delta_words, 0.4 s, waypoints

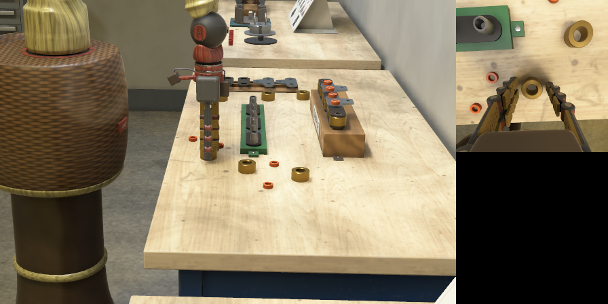R -37 596 1684, 1 100 0, -3 0 -100, 54. Base. Camera 623, 0 34 94, 100 -1 0

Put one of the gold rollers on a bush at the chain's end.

R down 1 tipaway 0 close 24 B500500500
